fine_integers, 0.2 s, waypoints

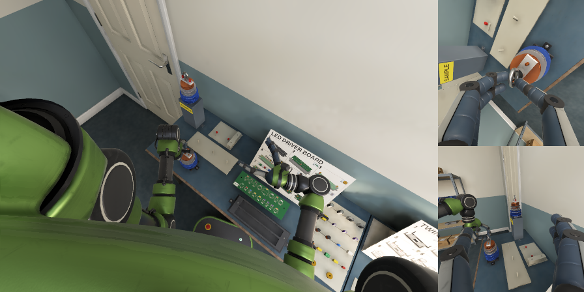R 418 -12 398, 53 85 0, 85 -53 0, 126, tips 0 -75 146, 12 74 147, -12 74 147. L 422 335 190, 49 7 -87, -86 -12 -50, 11, tips 0 15 145, 12 -12 146, -12 -15 146. Camera 92 22 1025, 43 15 -89, 33 -94 0
41791,-1162,39769,-16071,-8916,-16079,12610,0,-7492,14556,1152,7369,14671,-1151,7369,14672,42213,33512,19021,-20425,17789,-4683,1131,0,1485,14522,1151,-1205,14554,-1151,-1508,14640

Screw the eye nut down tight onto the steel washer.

41797,-1176,39761,-16070,-8909,-16077,12610,0,-7483,14560,1152,7361,14675,-1152,7360,14675,41863,33122,20859,-24675,10427,-2671,925,0,1473,14503,1151,-872,14441,-1151,-1488,14635
